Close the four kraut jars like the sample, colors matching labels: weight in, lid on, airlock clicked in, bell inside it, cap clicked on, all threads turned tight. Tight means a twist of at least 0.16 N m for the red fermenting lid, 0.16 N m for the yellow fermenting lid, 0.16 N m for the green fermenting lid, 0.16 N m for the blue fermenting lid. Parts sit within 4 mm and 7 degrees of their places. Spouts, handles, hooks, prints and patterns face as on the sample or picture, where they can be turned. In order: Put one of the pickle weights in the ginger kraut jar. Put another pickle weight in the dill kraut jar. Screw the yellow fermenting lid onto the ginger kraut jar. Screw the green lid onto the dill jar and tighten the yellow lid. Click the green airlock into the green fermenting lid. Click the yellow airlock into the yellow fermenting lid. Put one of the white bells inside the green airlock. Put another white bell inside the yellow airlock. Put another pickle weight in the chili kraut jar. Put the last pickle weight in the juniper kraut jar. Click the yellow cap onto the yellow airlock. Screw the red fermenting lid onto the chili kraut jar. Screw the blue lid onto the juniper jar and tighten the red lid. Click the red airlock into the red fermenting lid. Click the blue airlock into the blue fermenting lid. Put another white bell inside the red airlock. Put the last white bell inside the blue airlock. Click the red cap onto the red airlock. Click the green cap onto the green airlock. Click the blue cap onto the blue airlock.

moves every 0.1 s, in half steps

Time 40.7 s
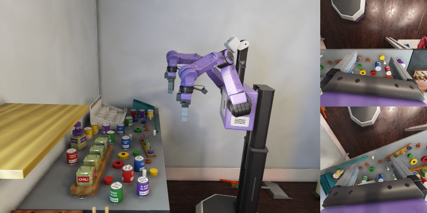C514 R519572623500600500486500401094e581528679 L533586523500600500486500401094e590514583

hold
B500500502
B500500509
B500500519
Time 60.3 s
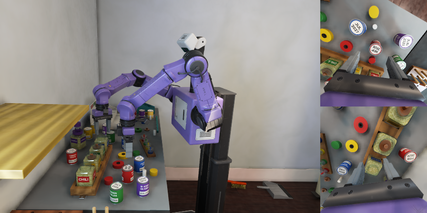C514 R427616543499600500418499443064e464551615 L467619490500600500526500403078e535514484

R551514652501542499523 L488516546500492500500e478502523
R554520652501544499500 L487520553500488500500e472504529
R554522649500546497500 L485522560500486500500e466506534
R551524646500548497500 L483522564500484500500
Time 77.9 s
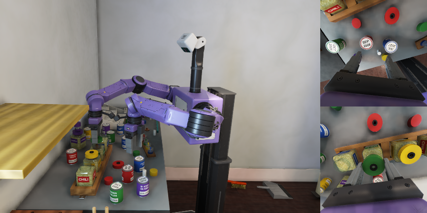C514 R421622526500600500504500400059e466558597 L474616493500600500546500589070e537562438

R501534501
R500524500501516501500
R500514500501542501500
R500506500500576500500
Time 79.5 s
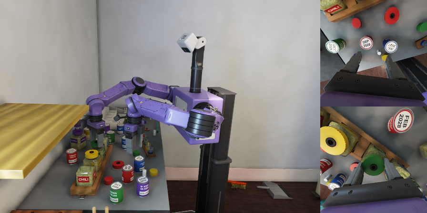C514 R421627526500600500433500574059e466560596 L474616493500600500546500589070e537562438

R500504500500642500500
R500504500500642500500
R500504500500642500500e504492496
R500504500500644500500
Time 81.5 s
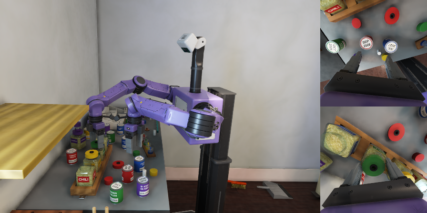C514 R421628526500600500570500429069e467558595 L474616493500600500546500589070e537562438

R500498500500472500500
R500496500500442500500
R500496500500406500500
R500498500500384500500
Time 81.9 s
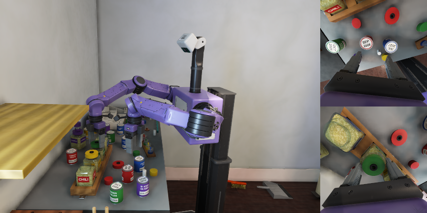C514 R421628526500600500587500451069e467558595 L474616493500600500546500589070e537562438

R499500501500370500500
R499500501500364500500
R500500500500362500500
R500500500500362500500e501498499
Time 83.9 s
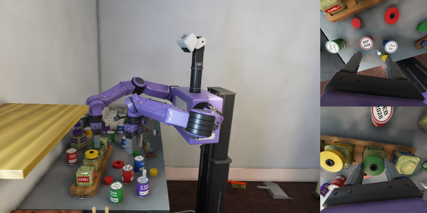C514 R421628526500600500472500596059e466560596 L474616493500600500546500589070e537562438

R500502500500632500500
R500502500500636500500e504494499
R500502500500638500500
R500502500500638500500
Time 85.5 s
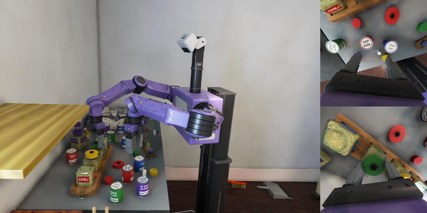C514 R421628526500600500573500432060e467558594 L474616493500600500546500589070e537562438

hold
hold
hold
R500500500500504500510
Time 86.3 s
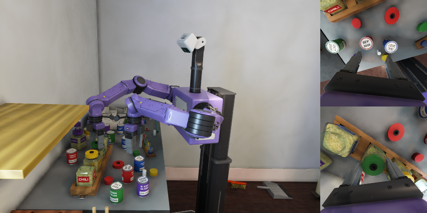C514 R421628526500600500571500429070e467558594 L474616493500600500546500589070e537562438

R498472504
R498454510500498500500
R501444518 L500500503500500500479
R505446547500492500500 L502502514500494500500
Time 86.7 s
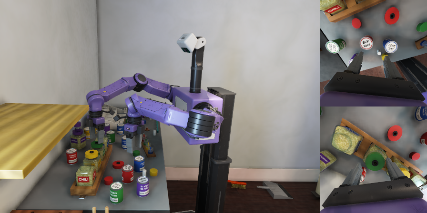C514 R421621528500600500571500430070e468554596 L474616493500600500546500589049e537562438

R508460580500488500500 L503506530500486500500
R512476609500484500500 L505510555500474500500
R512488625500482500500 L506514579500462500500
R515496631501480499500 L508518599500448500500
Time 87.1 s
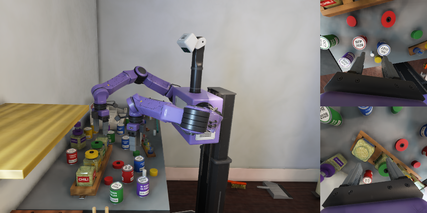C514 R423616545499600500577500437070e467545613 L475618503500600500530500595049e533559440

R516500632501478499500 L509520609500438500500e430466548
R516500632501476499500 L510522614500430500500
R516500632501476499500 L511522615500424500500
R515500634501474499500 L511522615500420500500
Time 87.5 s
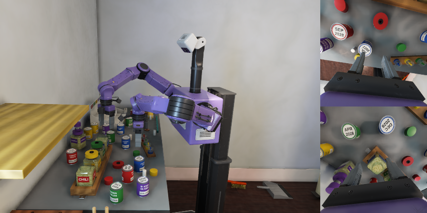C514 R426616568500600500585500448070e469541634 L477622522500600499489501599049e520553450

R515502634501476499500 L511524615500418500500e432456585
R515502634501476499500 L508522615501418501500
R516500632500476500500 L510522614503416500500
R516500632501476499500 L510522614503416500500
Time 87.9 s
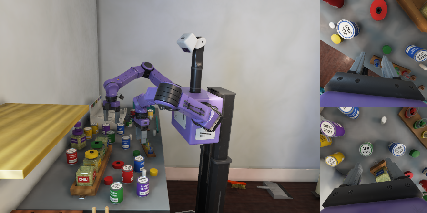C514 R428616590499600500592500461070e476541654 L478626542500600500444500583049e509545466

R515500631501478499500e560512597 L510522614501416499500e458464616
R514502626501480499500 L510522616500418500500e463470622
R513502617501484499500 L510522616501420501500
R511502594501488499500 L508522618501424501500
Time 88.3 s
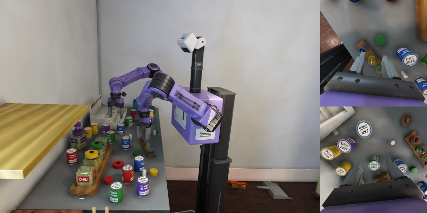C514 R430616611500600499596500471070e486544670 L480630561500600499412501547049e503539487

R509500568501492499500 L508522615501428501500
R504500540 L509522609503436500500
L508520597503446500500e498502600
L506514577503460500500e499508575
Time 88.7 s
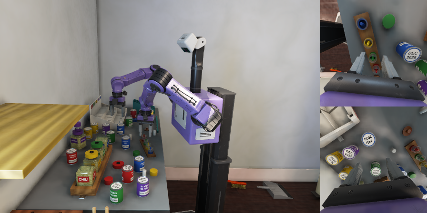C514 R431616618500600500596500474070e490547675 L482634579500600499401500513049e501537507

L504508554501474501500
L502504531
L502502514500494500500
hold
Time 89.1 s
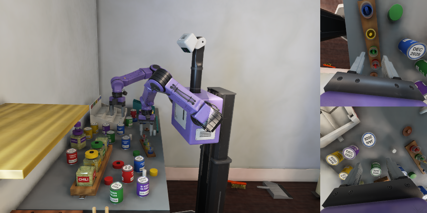C514 R431616618500600500596500474070e490547675 L482635585500600499400500504049e502538515

L500500500
hold
hold
L500516500
L501534499
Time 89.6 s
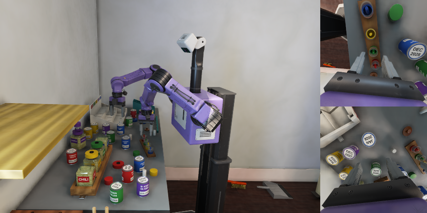C514 R431616618500600500596500474070e490546675 L482635585500600500400500504049e501538515

L500558497
L500568497
L500564497e483532514
L500548500e481532504
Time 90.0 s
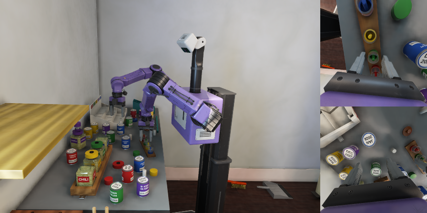C514 R431616618500600500596500474070e490546675 L482646584500600499400500504049e499542518

L500528500503500500500
R501500499
hold
L500500500500500500472
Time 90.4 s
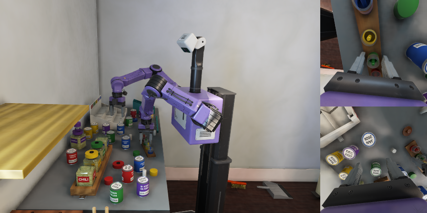C514 R431616618500600500596500474070e490546675 L482649584500600500400500504049e497545517

hold
hold
hold
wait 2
R506502516500488500462 L501490499
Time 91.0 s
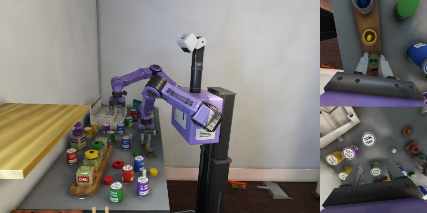C514 R431616618500600500597500474070e490546675 L482649584501600500400501504031e497545517

R516506535500476500500 L501478499
R532512563500454500500e546546555 L500460500500498500500
R545518584500436500500e561590577 L499446499500494500500
R552520597500418500500e569646586 L493428493500486500500
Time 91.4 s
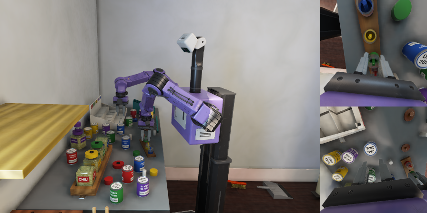C514 R437618629500600500600500501032e497553683 L482642584500600501400500502031e499542516

R552524597500408500500 L482416484500480500500
R549524591500404500500e562708543 L467414470500474500500
R549524585501404499500e566666521 L455420457500470500500
R549522591504406499500e580606513 L445432444499466499500
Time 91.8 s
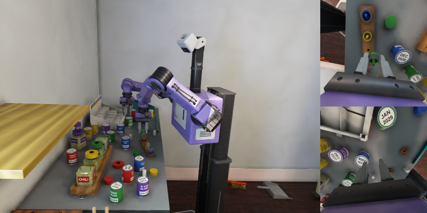C514 R445622644500600499584501555032e508586693 L476628579500600501401500486031e502536509

R549518594503408500500e586564510 L439442437499464499500
R548518592503406500500e586542507 L436456434499464499500
R545518589503406500500 L433466434500464500500
R542518586503404500500 L432474435500464500500
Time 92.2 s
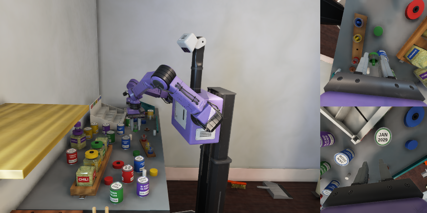C514 R453626659499600499543501590032e523596694 L465621568501600501406501465031e505533502

R542518584504404499500 L430480434499464501500e501502472
R542516584503404500500 L433484434499464501500
R542516584501404499500 L433484434499464501500
R542516584501404499500 L433484434500464500500
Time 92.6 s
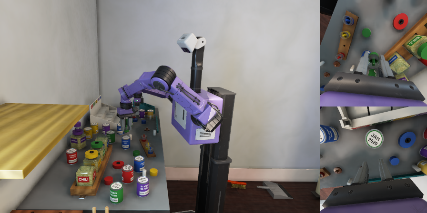C514 R460629673500600499487501599032e536597694 L454618557500600500416500446031e505533497

R544518585501404499500 L432484435500464500500
R544518585503404500500 L430484434500462500500
R544518585501404501500 L430484431500464500500
R545518587500404500500 L429484429500464500500e488518487
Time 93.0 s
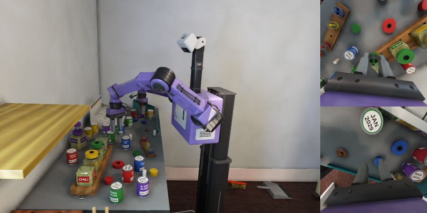C514 R467632688500600500436500577032e548594693 L441615546501600501429501429031e504534495

R548518590500404500500 L428484428499464501500e485522490
R549520594501404499500 L423484426499466501500
R550520598501406499500 L423484426499468501500
R552520600501410499500 L430488434500472500500
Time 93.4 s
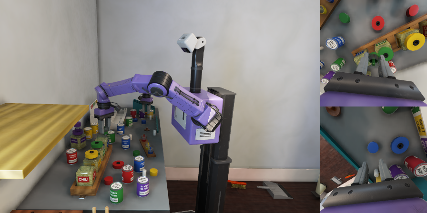C514 R475635704500600500405500531032e557590691 L429612533500600500445500417031e501539494

R550520598500416500500 L440498441500476500500
R542516581500434500500 L458508457500482500500
R530512559501454501500 L473516474499488501500
R517508533501474501500 L488514487
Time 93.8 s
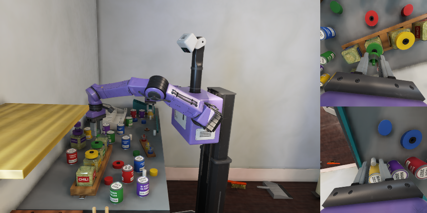C514 R482638717500600500400500495032e561585689 L421614526501600500454501411031e498544495

R508504514
hold
L500500500
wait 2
R501510501 L503514500
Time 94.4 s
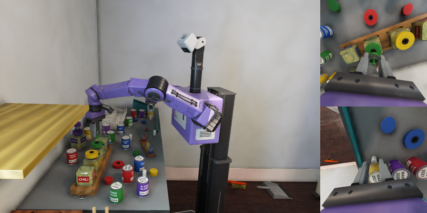C514 R483638718500600500400500492032e562585689 L421614526500600500454500411031e498544495

R500520503 L503526500
R500534503 L503536500
R497540503501500499500 L503538500
R499538501 L501538501
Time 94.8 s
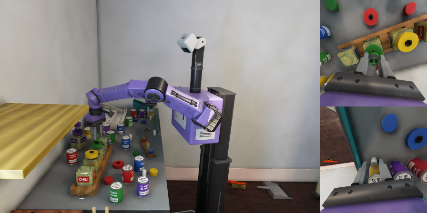C514 R483643718500600500400500492032e561587689 L421619526500600500454500411031e497545494

R500530500 L501534501
R500518500 L500530500
L500528500
L500530500501500499500
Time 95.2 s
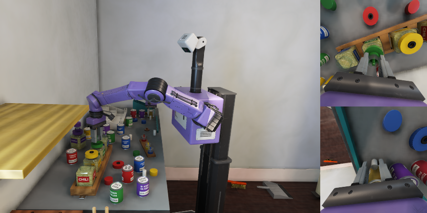C514 R483647719500600501400500492032e561588689 L422622526499600500454499411031e496546494

L500528500
R496500498 L500512500
R496500498499500499483 L500500500
L500496500
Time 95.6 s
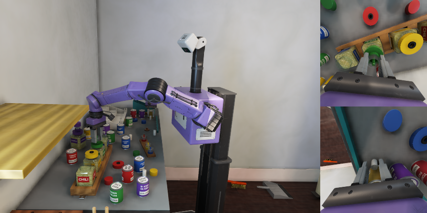C514 R483647719500600500400500492024e561588689 L422622526500600500454500411031e496546494

hold
hold
hold
R501498501501500501496
hold
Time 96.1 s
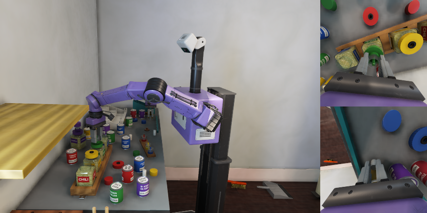C514 R482647719500600500400500492018e561588689 L422622526500600500454500411031e497546494

hold
R501500499
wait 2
L500498500500500500510e497504494
L500500500500500500511
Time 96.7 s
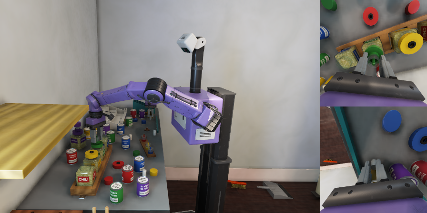C514 R483647718500600501400500492018e561588689 L422622526500600500454500411041e497546494

hold
R500498500 L500500500
R500486500 L500484500
R499468496 L501464501
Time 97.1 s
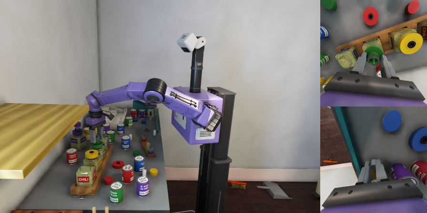C514 R483647719500600501400500492018e561588689 L421622526500600500454500411042e496546494

R494446481e497488503 L503438500
R489428461 L508420503500502500500
R481418436 L530426518500504500500
R475418414499500499500 L555446536500506500507
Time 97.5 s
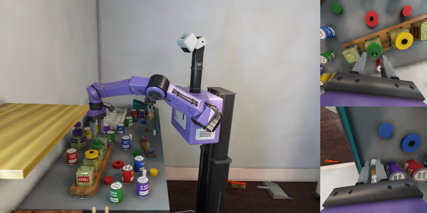C514 R481636713500600501400500492018e561585689 L423610527500600500454500411042e499541494

R470426400 L583480557500508500500
R467434391 L599508569500510500500e540450490
R466440387 L609532576500512500500
R463444384 L612544576501514499500
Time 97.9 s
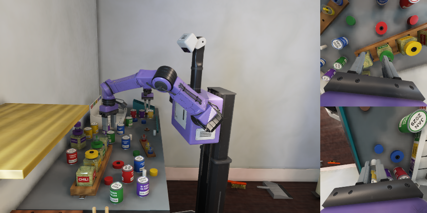C514 R475624696500600501400500492018e558582691 L438609538499600500449500414049e506532493

R463444384 L612550576500514497500
R463444384 L612550576500514497500
R466444384 L612552576501514499500e515480525
R466444384 L610550575500514500500e513484529
